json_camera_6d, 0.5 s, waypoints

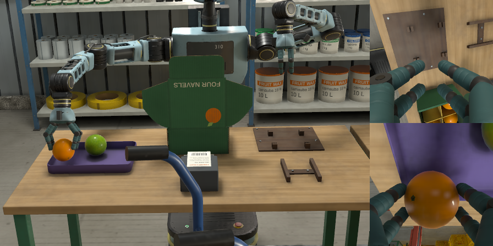R -422 80 1777, 2 100 2, 100 -2 -3, 62, tips 19 -38 131, 19 39 131, -19 39 131, -19 -39 131. L 376 -196 1897, 6 99 13, -18 14 -97, 16, tips 19 16 131, 19 -16 131, -19 -16 131, -19 16 131. Base. Camera 792, -3 -93 -36
{"right": {"position": [-0.422, 0.080, 1.777], "rotation": [0.027, -0.023, 0.999, 0.999, -0.019, -0.027], "gripper": 0.062, "thumb": [0.019, -0.038, 0.131], "index": [0.019, 0.039, 0.131], "middle": [-0.019, 0.039, 0.131], "ring": [-0.019, -0.039, 0.131]}, "left": {"position": [0.376, -0.196, 1.897], "rotation": [0.982, -0.036, -0.185, -0.178, 0.139, -0.974], "gripper": 0.016, "thumb": [0.019, 0.016, 0.131], "index": [0.019, -0.016, 0.131], "middle": [-0.019, -0.016, 0.131], "ring": [-0.019, 0.016, 0.131]}, "base": [0.000, 0.000, 0.000]}

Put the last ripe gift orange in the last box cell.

{"right": {"position": [-0.374, -0.009, 1.776], "rotation": [0.033, -0.060, 0.998, 0.999, -0.036, -0.035], "gripper": 0.047, "thumb": [0.019, -0.026, 0.129], "index": [0.019, 0.019, 0.128], "middle": [-0.019, 0.020, 0.128], "ring": [-0.019, -0.019, 0.128]}, "left": {"position": [0.376, -0.197, 1.897], "rotation": [0.982, -0.034, -0.184, -0.178, 0.137, -0.974], "gripper": 0.016, "thumb": [0.019, 0.016, 0.131], "index": [0.019, -0.016, 0.131], "middle": [-0.019, -0.016, 0.131], "ring": [-0.019, 0.017, 0.131]}, "base": [0.000, 0.000, 0.000]}
